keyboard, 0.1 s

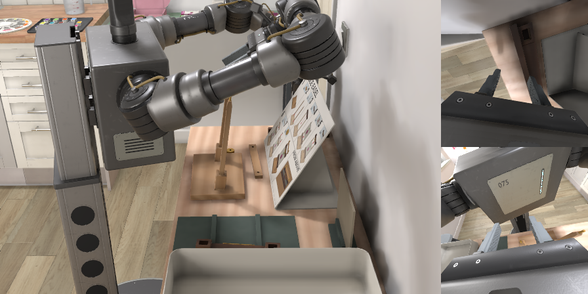R 6 457 1303, -86 51 -1, 0 1 100, 60. L 264 776 1694, -5 100 -3, -51 -5 -86, 58. Base. Camera 840, -1 47 88, 100 3 0

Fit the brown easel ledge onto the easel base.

L> d4 s10 i1 q8
